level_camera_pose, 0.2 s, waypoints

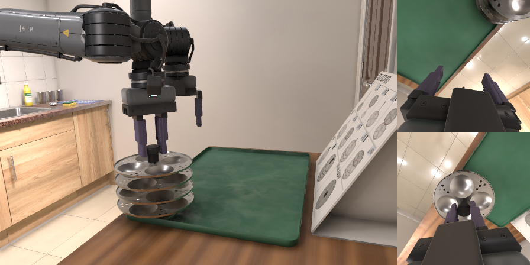R -100 166 608, 0 100 0, 89 0 45, 30. L -58 157 820, 0 100 1, -99 0 -13, 94. Base. Camera 308, -1 22 98, 100 4 0
R475542402500600500589500545030 L485539455500600501401500487094 B500500500

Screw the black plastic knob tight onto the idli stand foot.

R475543402500600500600500505000
